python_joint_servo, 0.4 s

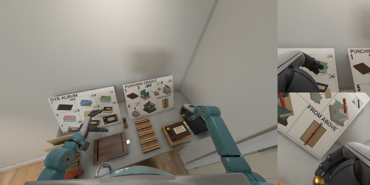R joints 5 23 4 95 28 -63 -9, 454 -349 107, -1 0 -100, 99 11 -1, 13, tips 15 32 124, 24 60 126, 6 60 125. L joints -31 12 2 132 27 -29 32, 360 192 230, 49 -60 -63, -87 -39 -31, 96, tips 15 12 123, 21 -106 124, 4 -106 125. Torso joints 508. Base. Camera 101 -1 716, 70 -2 -72, -3 -100 0
right.servo_j([0.085, 0.396, 0.062, 1.654, 0.489, -1.101, -0.151])
right.gripper.move(0.013)
right.move_thumb(0.015, 0.032, 0.124)
right.move_index(0.024, 0.060, 0.126)
right.move_middle(0.006, 0.060, 0.125)
left.servo_j([-0.543, 0.205, 0.035, 2.304, 0.479, -0.507, 0.556])
left.gripper.move(0.096)
left.move_thumb(0.015, 0.012, 0.123)
left.move_index(0.021, -0.106, 0.124)
left.move_middle(0.004, -0.106, 0.125)
torso.move(0.508)
base.move(0.000, 0.000, 0.000)

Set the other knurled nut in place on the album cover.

right.servo_j([0.034, 0.494, 0.011, 1.691, 0.728, -1.093, -0.386])
right.gripper.move(0.000)
right.move_thumb(0.016, 0.043, 0.121)
right.move_index(0.023, 0.054, 0.124)
right.move_middle(0.006, 0.054, 0.123)
left.servo_j([-0.544, 0.204, 0.035, 2.305, 0.478, -0.506, 0.556])
base.move(0.000, 0.001, 0.000)
